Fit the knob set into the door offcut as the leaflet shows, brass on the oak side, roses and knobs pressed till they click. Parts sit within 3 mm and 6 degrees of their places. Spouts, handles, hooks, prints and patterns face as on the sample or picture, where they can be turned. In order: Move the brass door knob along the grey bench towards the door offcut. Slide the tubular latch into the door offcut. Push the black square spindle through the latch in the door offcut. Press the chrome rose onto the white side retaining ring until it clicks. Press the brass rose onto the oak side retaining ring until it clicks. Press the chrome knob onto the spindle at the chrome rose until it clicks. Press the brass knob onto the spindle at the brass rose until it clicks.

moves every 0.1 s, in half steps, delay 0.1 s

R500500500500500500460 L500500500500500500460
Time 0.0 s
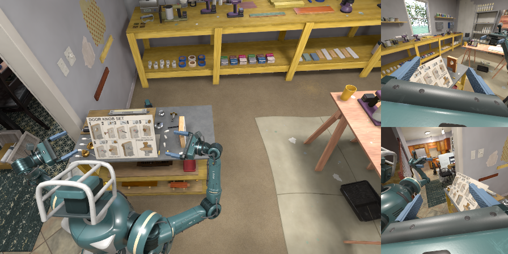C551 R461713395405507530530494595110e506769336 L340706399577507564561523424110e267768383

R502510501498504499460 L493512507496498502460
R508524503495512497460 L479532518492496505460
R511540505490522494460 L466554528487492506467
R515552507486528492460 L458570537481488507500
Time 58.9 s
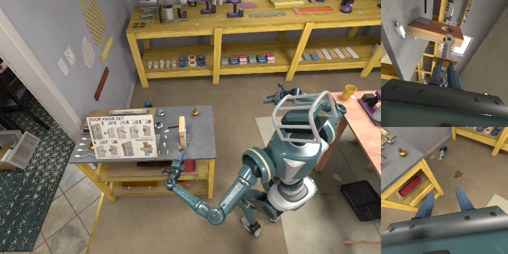C551 R618780527439564546560500580050e720770484 L469786427531500595500400500015e513781330

hold
hold
hold
hold
L500500500500502500500
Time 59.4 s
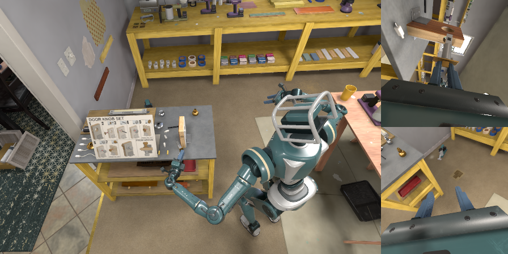C551 R619780527439564546561500579050e720770482 L469786428531500595500400500015e512781331

L501500503500508500500
L500500507502518501500
L499502509502526501500
L498504511500532500500
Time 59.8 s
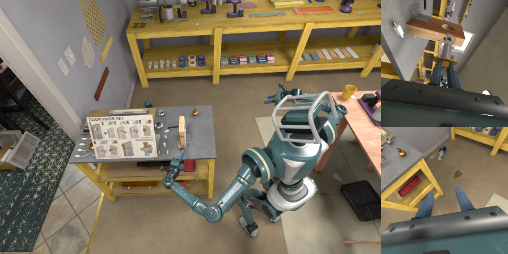C551 R619780527439564546561500579050e720770482 L469786429540499592500400499015e506779336

L497502508500532500500
L496500507502530501500
L497502505502528501500
L497502505500524500500
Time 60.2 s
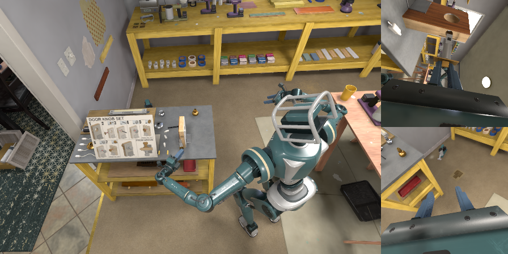C551 R619780527439564547561500579050e720770482 L468786430561499580500400499015e497775348

L498500515500516500500
L500498526
L501498522
L502500508500500500500
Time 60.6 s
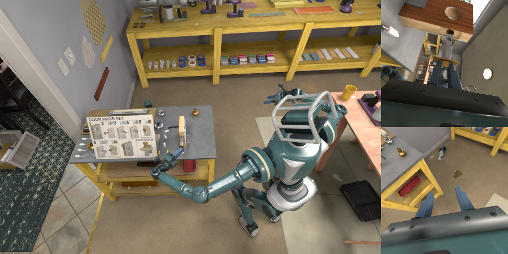C551 R619780527439564546561500579050e720770482 L468786434568499573500400499015e495777356

hold
hold
hold
L498498503
L497498508503502499500
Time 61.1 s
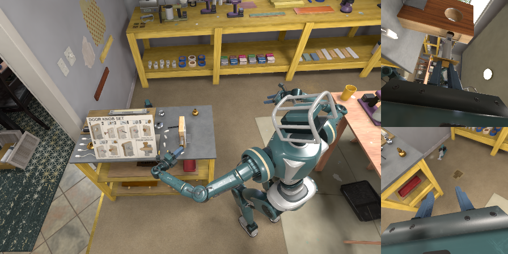C551 R619780527439564546561500579050e720770482 L468787434568500573500400500015e495777356

L499498509
L501500510
L501500510
L500500512
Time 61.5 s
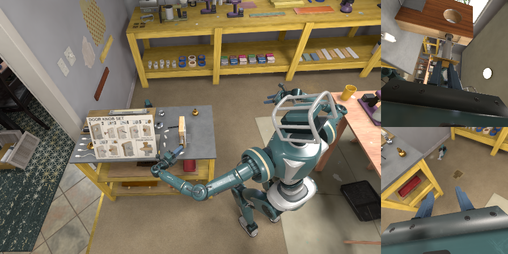C551 R619780527439564546561500579050e720770482 L468786437569499572500400499015e494778359

L500500512
L501500510
L499498509
L499498509
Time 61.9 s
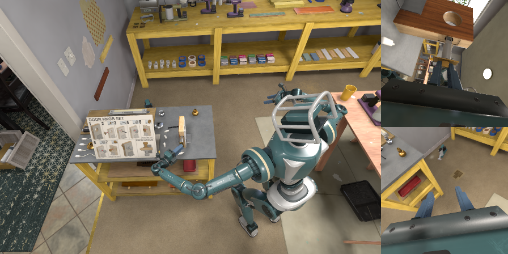C551 R619780527439564546561500579050e720770482 L468786439569499572500400499015e494779361

L501500510
L501500510
L501500510
L501500510
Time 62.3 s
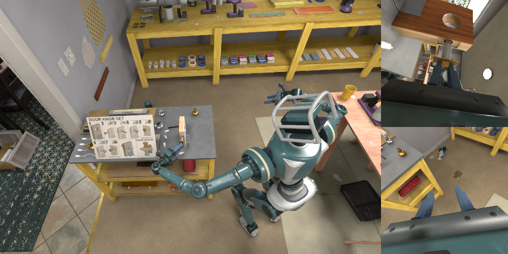C551 R619780527439564546561500579050e720770482 L468786441569499572500400499015e494780362

L501498510
L501498510
L500500507
hold
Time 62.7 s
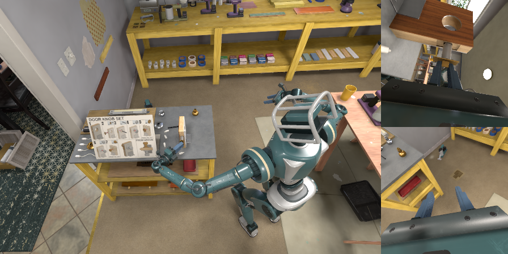C551 R619780527439564546561500579050e720770482 L468786443569499572500400499015e494780364

hold
L499498513
L500500526
L501500532
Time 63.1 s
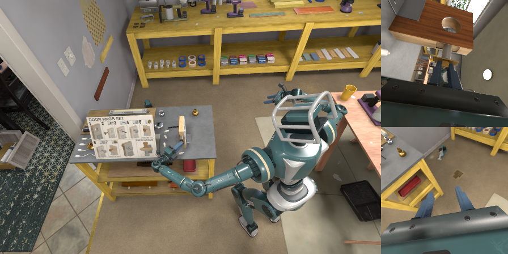C551 R619780527439564546561500579050e720770482 L468786446569499572500400499015e493781366

L500500531500498500500
L500500526
L501500522
L499500516
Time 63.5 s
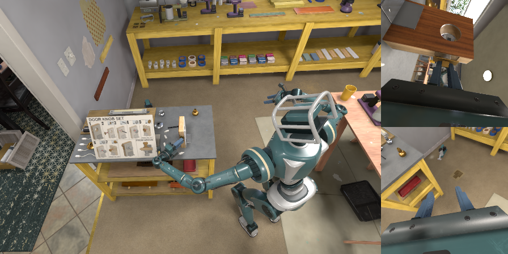C551 R619780527439564546561500579050e720770482 L468786451569499573500400499015e493781370

L499500513
L498500511
L499500509
L499500509
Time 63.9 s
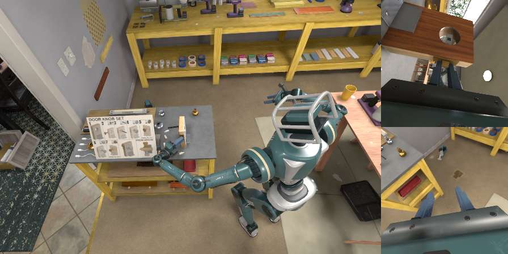C551 R619780526439564547561500579050e720770482 L468786454569499572500400499015e493782373

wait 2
L498500511
L499500513
L498500518
L499500521
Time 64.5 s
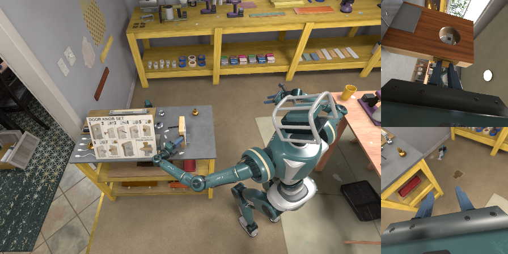C551 R619780526439564547561500579050e720770482 L468786454570499572500400499015e493782373

L499500521
L499500502500498500500
hold
hold
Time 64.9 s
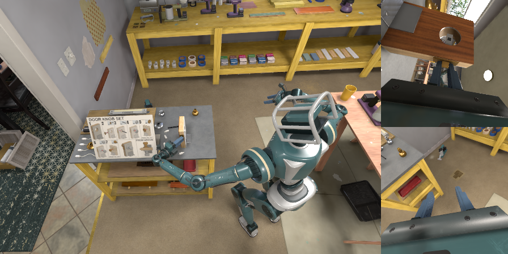C551 R619780527439564547561500579050e720770482 L468786454570499572500400499015e493781374

L500500504
hold
hold
L500500504501498498500
hold
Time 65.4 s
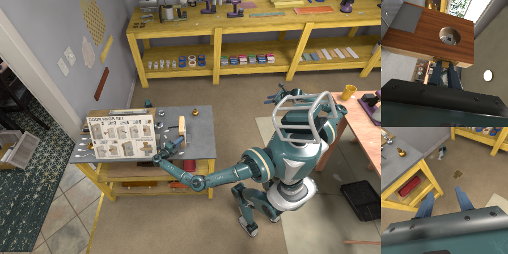C551 R619780526439564547561500579050e720770482 L468786454570499572499400499015e493782373

L500500504
L501500506
hold
L501500506500498500500
hold
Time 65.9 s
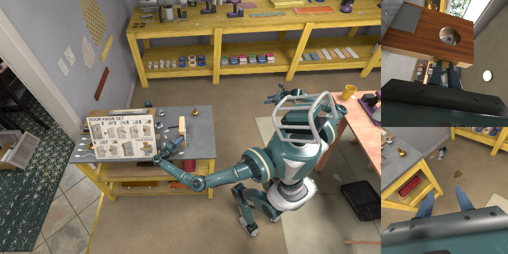C551 R619780526439564547561500579050e720770482 L468786454569499572499400499015e493782373

hold
hold
hold
hold
Le505512508
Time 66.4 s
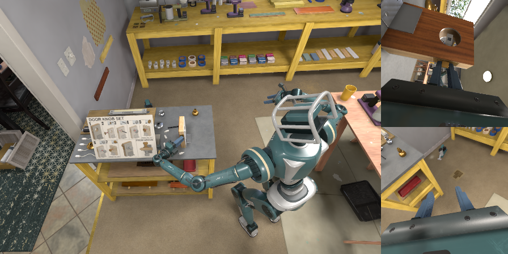C551 R619780527439564547561500579050e720770482 L468786455569499572499400499015e493782373

Le510522514
Le511524516
Le509522515
hold
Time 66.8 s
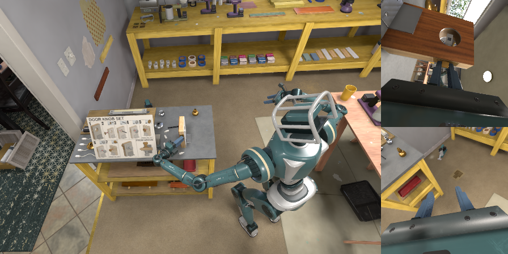C551 R619780527439564546561500579050e720770482 L468786455569499573499400499015e495785375

L500500500
hold
hold
L500500500500500500515
hold
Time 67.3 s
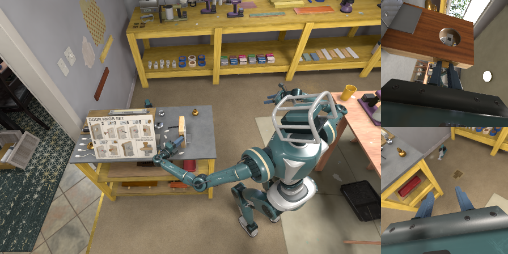C551 R619780527439564547561500579050e720770482 L468786455569499573499400499017e495787376

hold
hold
R497500501500498500489 L499500494
R485502502500490500500 L496500472
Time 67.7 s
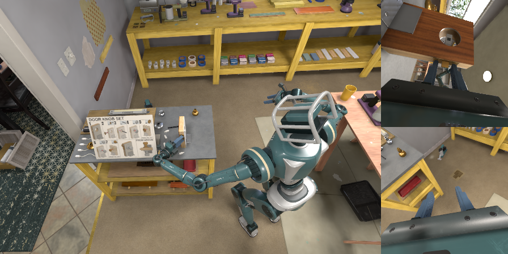C551 R619780527439564546560500580049e720770483 L468786454569499573499400499030e495787376

R469504504501482498500 L496492450501500503520
R457508504499472497500 L502470452501500510500
R449508506499466497500 L511446467500500514500e499486452
R446508507501466498500 L521420492500500519500e496478465
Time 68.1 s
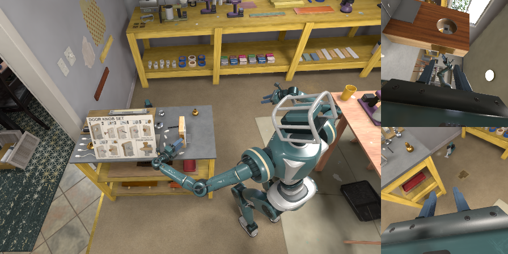C551 R611781527433566535547500588039e715774486 L468782446568502573504400499048e495785368

R446508507502464497500 L530406509499500525500
R446510507502464497500 L534402517500500531500
R446510507501464498500 L537410521501498532500
R446510507499464497500 L538428522502498534500
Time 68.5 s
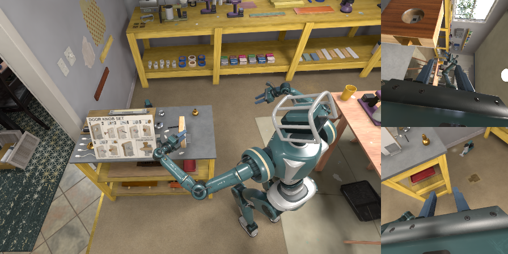C551 R599783529427567517521499598039e703779493 L475762448566516573524403500050e493778362

R446508507499464497500 L538446522501498536500
R447508505502464497500 L537466523501498536500
R449508506502466497500 L539484524501498536500
R449510506501466498500 L540494523501498536500
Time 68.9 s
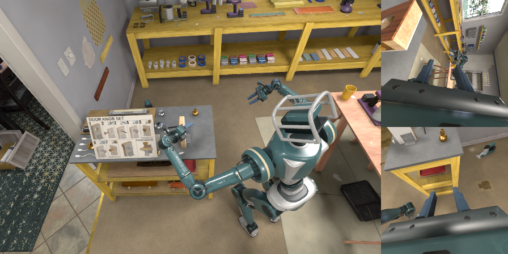C551 R588785530427568496494499600039e688780499 L483752453558533574550413500050e491771360

R451510507501464498500 L538496522501498536500
R451510507500464496500 L536496522500498538500e497486498
R451508507500464496500 L537496523502498539500
R453508508501466498500 L537496523501498536500
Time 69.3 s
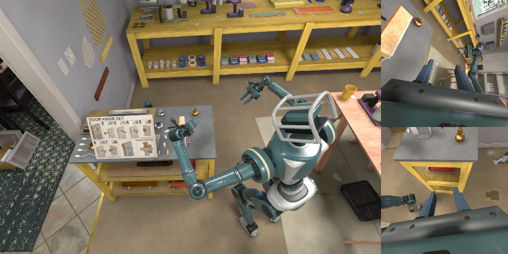C551 R577787531432570476467500594039e672778504 L491751458545548575572431501050e491767358

R458508507501470498500 L536496522501498536500
R466508505501476498500 L536498522501498536500
R476506504501484498500 L536504522501500536500
R489502503501492498500 L537520523501500536500
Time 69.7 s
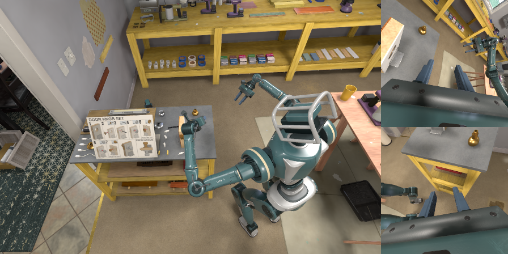C551 R568789532440570461446501584039e654771505 L500751463527559576590457502050e489763361

L538540522501498536500
L537566521501498536500
L532586520501498536500
L529594518500498531500
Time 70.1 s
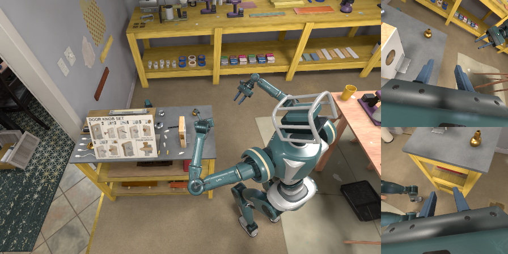C551 R567789533441571461445500584039e653771505 L508764468508564577599483503050e489764361

L525590516500500526500
L520572513502500520500
L514552508500498514500
L507526504
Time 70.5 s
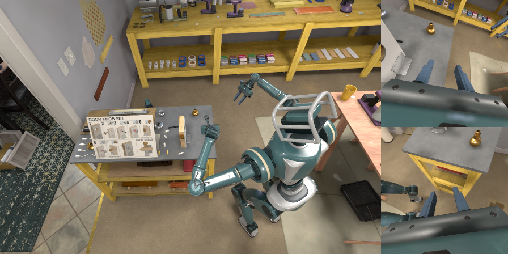C551 R567789533441571461445500584039e653771505 L512779471498564577600498504050e490768361

hold
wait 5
L498500499
B503496494
B508490484
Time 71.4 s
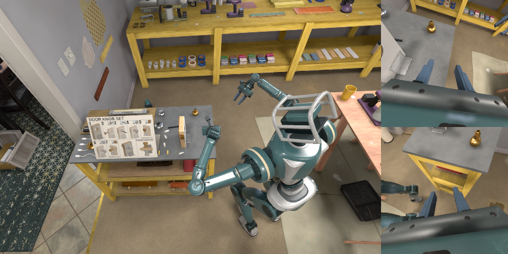C551 R568789533441571461446500584039e654771506 L512781472497564577600500504050e490769363

B514484473
L502500504499500502500 B519478463
B523472455
B525468449
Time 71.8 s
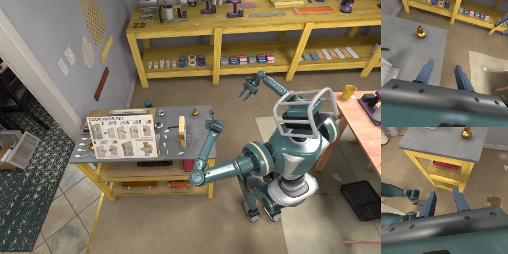C551 R584789546438571467453500589039e670771513 L524781490504564577600500495050e493770388

B527466444
R500500500 B528464442
B529464442
B528465444
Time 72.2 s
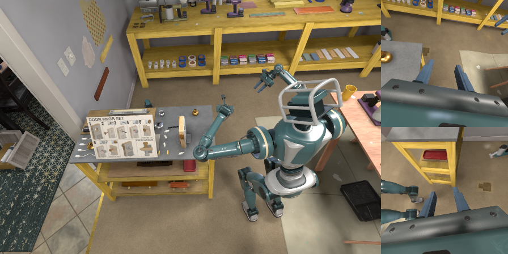C551 R619789568433571478469500595039e698771520 L550781523517564575598500478050e502770428

B526468447
B523471453
B519476460
B515481469
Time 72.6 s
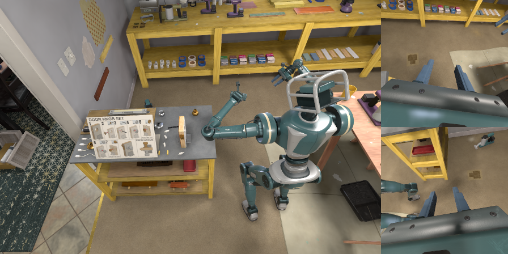C551 R651789580430571487483500599039e718771522 L576781546527565572594501465050e513770454

B510488479
B505495490
B502499499
B503499504
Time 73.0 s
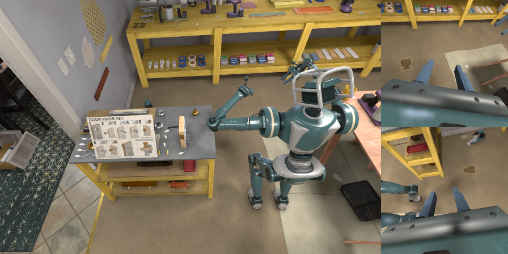C551 R666789585430571492490500599039e730771522 L590781556531565570591501458050e520770468

B507497507
B511496510
B514495513
B517493516
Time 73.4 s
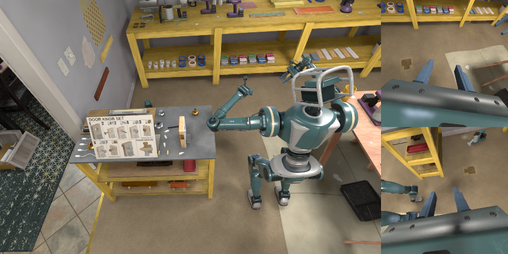C551 R664789588430571491487500599039e728771528 L587781557530564570592501461050e520770468

L500500500 B520492519
B523491522
B526490524
B530489527
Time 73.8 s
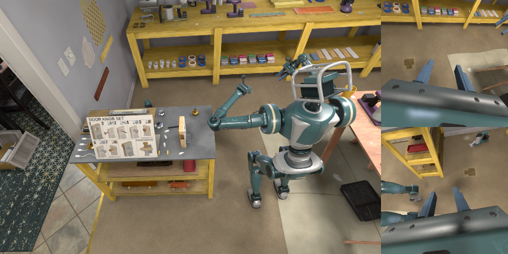C551 R658789598431571486481500598039e726771543 L584781562526564572594500466050e522770470

B533488531
B535487534
B538486536
B541485538
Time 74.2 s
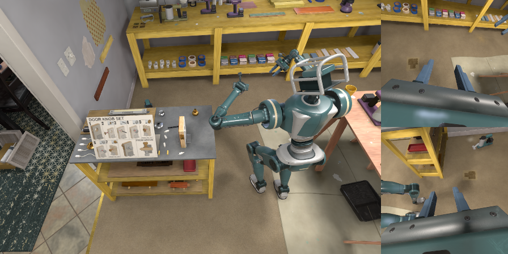C551 R647789613432571480472500596039e720771566 L577780570519564574597500475050e525770472

B544484541
B546483544
B549483546
B552482548
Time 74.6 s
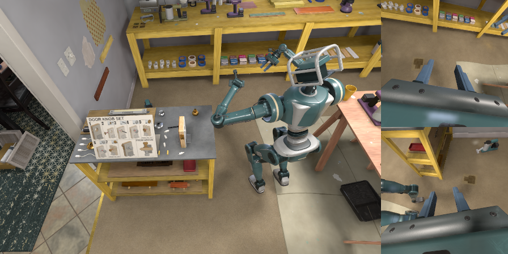C551 R634789629435571472461500592039e713771587 L569781578510564576599500486050e527770475

B554481550
B556481552
B558480554
B560480556
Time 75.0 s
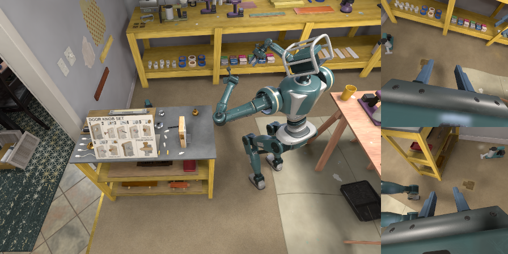C551 R609789650441571462446500584039e691771627 L554780589497564577600501504050e531770481

B561479558
B563479560
B565478561
B566477562
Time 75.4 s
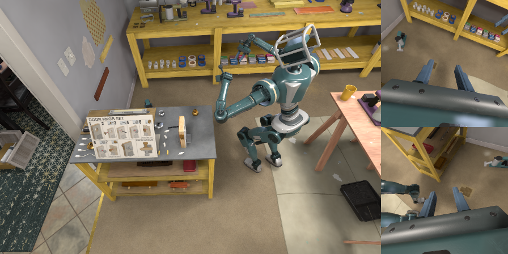C551 R584789665448571453433500575039e672771651 L539780596485564575598500519050e533770485

B567477563
B569477564
B570477565
B571477566
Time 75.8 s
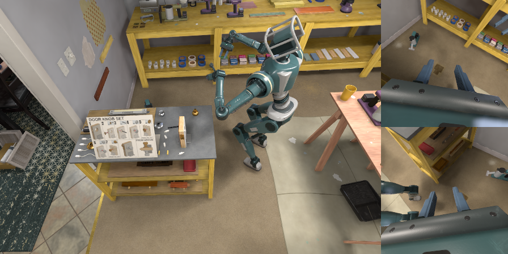C551 R550789678458571444420500561039e639771681 L519780602471564571593500538050e535770492

B571476566
B572476566
B572476567
B572476568
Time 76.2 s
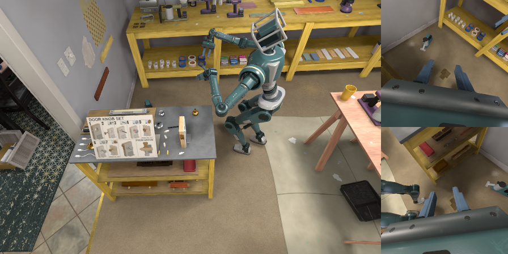C551 R508789685471571435409500541039e588771711 L494780604456564562582501558050e535770501

B572476567
B572476567
B571477567
B571477566
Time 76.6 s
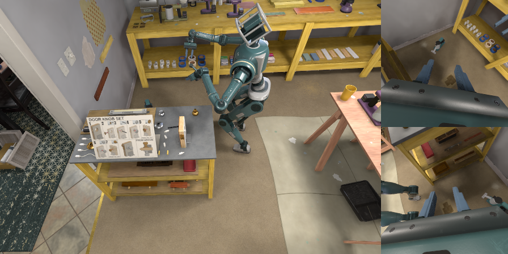C551 R474789684483571431403500524039e554771722 L475780602445564553570500571050e534770507

B570477565
B570476565
B569477565
B567477563
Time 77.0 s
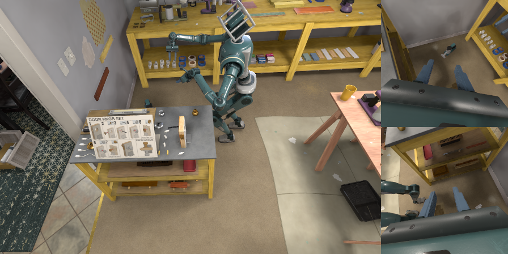C551 R432789673499571429400500501039e497771729 L452780593435564540552500585050e530770515

B566478562
B565478561
B564478559
B562479558
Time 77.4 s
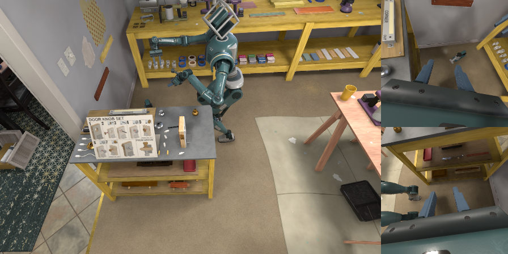C551 R404789660511571430401500485039e464771726 L437780584429564528537500593050e528770519

B560480556
B558480554
B556480552
B554481551
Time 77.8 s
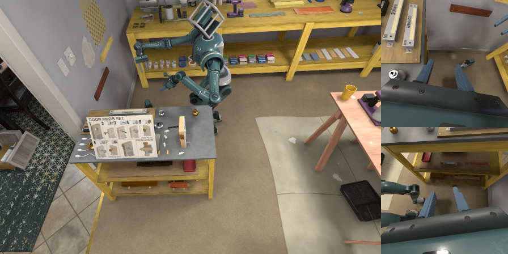C551 R377789641523571433405501468039e425771716 L423781572425564516521500598050e523770523

B551482549
B549483546
B547484543
B544484541
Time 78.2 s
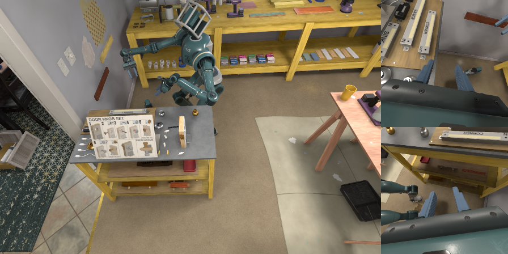C551 R357789621533571437411500454039e393771703 L413781560424564504506500600050e519770527

B541485539
B538486537
B535487534
B533488531
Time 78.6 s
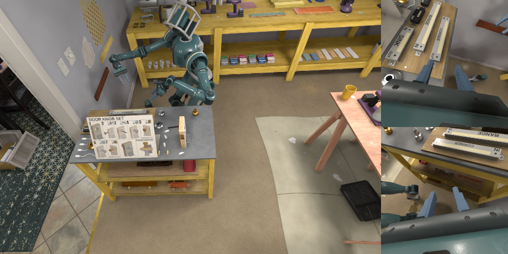C551 R342789601541571442418501443039e364771685 L405781548424564494493500600050e515770529

B530489527
B527490525
B523491522
B520492519
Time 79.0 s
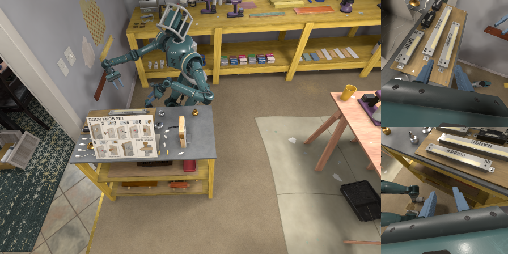C551 R334789587545571446423500436039e350771674 L401781540424564488484500599050e512770530

B517493516
B514495513
B510496510
B507497507
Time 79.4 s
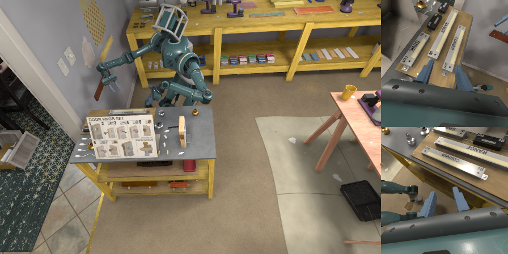C551 R330789580548571448426500433039e343771668 L399781535425564484480500598050e510770531

B504498504
B501499503
B500499508
B501498517
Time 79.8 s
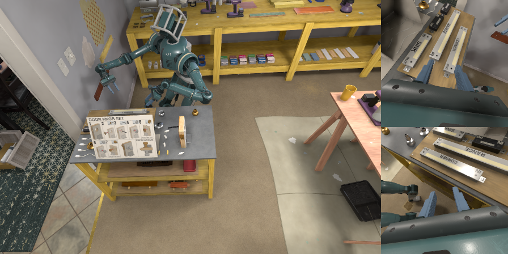C551 R329789578548571449427500432039e341771667 L399781534425564483479500598050e510770531

B502497528
B503496538
B503495547
B504493554
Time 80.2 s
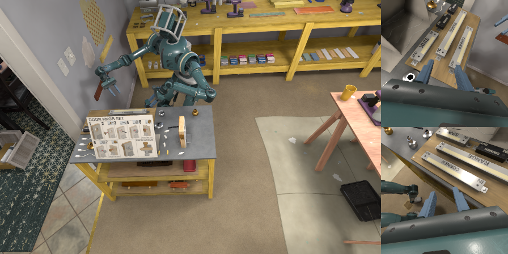C551 R336789567553571453434500425039e339771654 L409780530427564476469500595050e522770539

B504492561
B505492567
B505492572
B506491576
